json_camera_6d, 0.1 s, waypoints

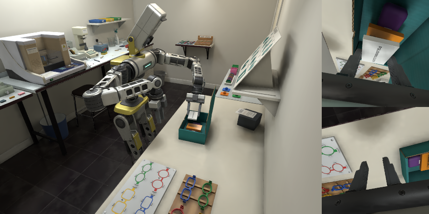R -2 64 1035, 14 89 43, 40 -45 80, 30. L 199 42 1197, -16 98 -7, 96 14 -25, 54. Base. Camera 736, -2 -88 -48
{"right": {"position": [-0.002, 0.064, 1.035], "rotation": [-0.904, -0.058, 0.423, 0.402, -0.449, 0.798], "gripper": 0.030}, "left": {"position": [0.199, 0.042, 1.197], "rotation": [0.236, 0.107, 0.966, 0.959, 0.137, -0.249], "gripper": 0.054}, "base": [0.000, 0.000, 0.000]}

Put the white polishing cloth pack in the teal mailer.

{"right": {"position": [-0.001, 0.064, 1.036], "rotation": [-0.903, -0.048, 0.426, 0.401, -0.447, 0.800], "gripper": 0.030}, "left": {"position": [0.189, 0.052, 1.177], "rotation": [0.295, 0.145, 0.945, 0.936, 0.154, -0.316], "gripper": 0.051}, "base": [0.000, 0.001, 0.000]}
